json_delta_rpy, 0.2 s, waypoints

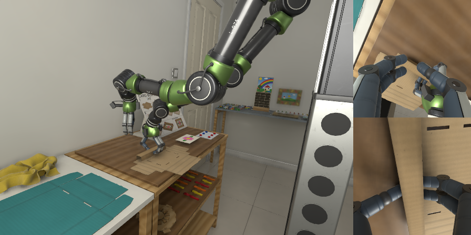R 551 64 798, -15 -1 -99, -99 -4 15, 24, tips 0 -20 128, 12 20 130, -12 20 130. L 604 170 928, 0 0 -100, 53 -85 0, 16, tips 0 17 145, 12 -17 147, -12 -16 147. Base. Camera -34 796 1195, 52 -83 -22, -84 -54 6

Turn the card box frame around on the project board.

{"right": {"position": {"x": 0.7, "y": 0.0, "z": 0.1}, "grip": 0.07, "thumb": {"thumb_x": 0.0, "thumb_y": 3.0, "thumb_z": -1.5}, "index": {"index_x": 0.0, "index_y": -3.0, "index_z": -1.0}, "middle": {"middle_x": 0.0, "middle_y": -3.5, "middle_z": -1.0}}, "left": {"position": {"x": 0.1, "y": 0.1, "z": 0.0}, "thumb": {"thumb_x": 0.0, "thumb_y": 0.8, "thumb_z": 0.1}, "index": {"index_x": 0.0, "index_y": 0.5, "index_z": 0.3}, "middle": {"middle_x": 0.0, "middle_y": 0.6, "middle_z": 0.1}}}
